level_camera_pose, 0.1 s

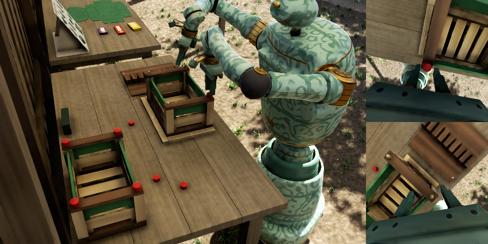R -11 682 1423, -27 96 6, 24 0 97, 66. L 105 691 1171, 0 100 0, -34 0 94, 33. Base. Camera 869, 0 59 81, 100 0 0
R497670606473596506524500597066 L526673543500600500466500594033 B500500500

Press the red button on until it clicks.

L526672543500600500466500594033
